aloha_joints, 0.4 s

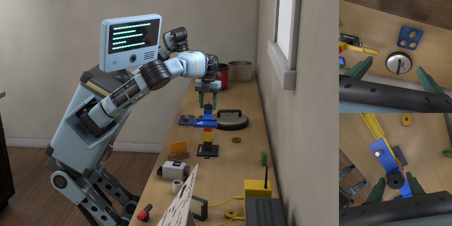R joints 160 3 -115 69 133 -87 163, 535 -2 229, 0 0 -100, 96 -29 0, 53. L joints 160 63 -84 113 -65 112 -124, 403 318 309, 21 -1 -98, -1 100 -1, 110. Torso joints 346. Base. Camera 650 -1683 792, -16 93 -33, 99 16 -3
[2.797, 1.104, -1.462, 1.980, -1.139, 1.947, -2.159, 1.00, 2.785, 0.059, -2.000, 1.209, 2.320, -1.518, 2.845, 0.48, 0.346, 0.000, 0.000, 0.000]

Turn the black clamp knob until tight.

[2.797, 1.104, -1.462, 1.981, -1.139, 1.947, -2.160, 1.00, 2.727, 0.083, -1.896, 1.210, 2.223, -1.571, 2.410, 0.48, 0.346, 0.000, 0.000, 0.000]
